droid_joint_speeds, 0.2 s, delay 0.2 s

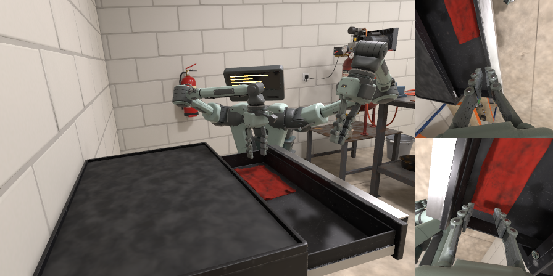R joints 116 6 -87 94 -63 94 35, 410 109 931, 0 0 -100, 82 -57 0, 49. L joints -33 119 58 78 121 -97 -119, 550 401 1055, 24 -24 -94, -66 66 -34, 9. Torso joints 232. Camera 1367 451 1291, -83 -49 -28, -49 87 -7

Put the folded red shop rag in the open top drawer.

[0.19, -0.04, -0.18, -0.10, 0.21, -0.19, 1.41, 0.55, 0.00, 0.01, 0.00, 0.00, 0.00, 0.00, 0.00, 0.92, -0.001]
